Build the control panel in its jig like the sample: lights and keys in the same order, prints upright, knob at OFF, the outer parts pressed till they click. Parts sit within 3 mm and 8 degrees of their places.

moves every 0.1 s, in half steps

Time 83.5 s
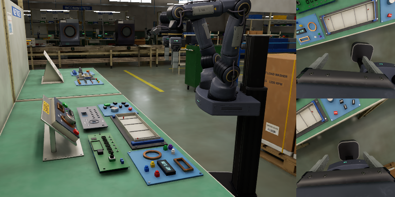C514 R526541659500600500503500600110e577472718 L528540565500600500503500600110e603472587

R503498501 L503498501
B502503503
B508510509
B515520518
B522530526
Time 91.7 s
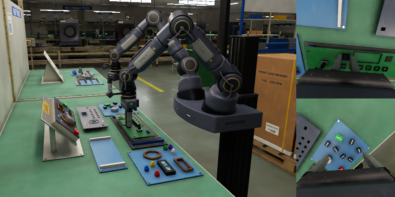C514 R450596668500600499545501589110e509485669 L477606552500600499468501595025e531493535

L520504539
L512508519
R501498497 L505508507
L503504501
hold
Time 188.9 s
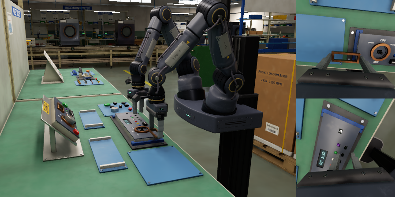C514 R485605598500600499567500574035e515481630 L505602518500600500468501595089e555483517

R469498622500452500500 L440498614e440512539
R470500624501452502500 L438498615e440516543
R470500620503450501500 L439500612
R470502615503452501500 L439500612
R473506610501456502500 L441498612
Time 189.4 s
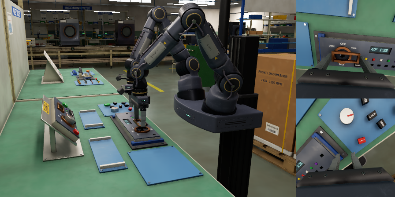C514 R477605631500600499527501596035e512480655 L487602550500600499468501595089e539487531

R480514585500464500500 L444500608
R486520562502474499500 L444506604
R492518533503484501500 L454516585
R496510512 L470524559
R503504503 L485520532
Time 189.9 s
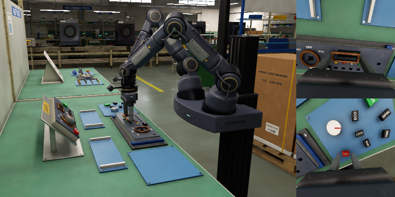C514 R473610646500600500506500600035e509483663 L474605574501600499468501595089e526495547

R502500499500500500500 L494512511
hold
R502498499 L502500499
L502498499
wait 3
R503498497 L503498497
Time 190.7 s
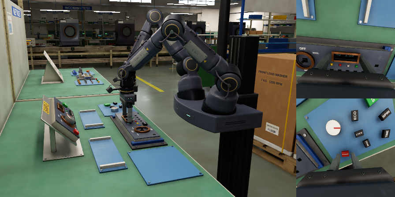C514 R473610646500600500506500600035e509483664 L473607576500600500468500595089e525496548

R504498494 L502500495
hold
hold
hold
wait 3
L504500500
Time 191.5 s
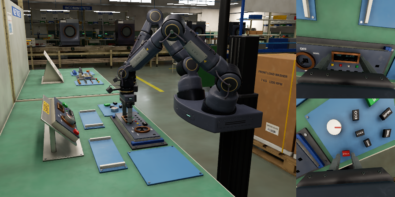C514 R473610646500600500506500600035e509483663 L473607575500600500468500595089e525496548

L504504500
L504510499
L504514499
L502516499
L503520501
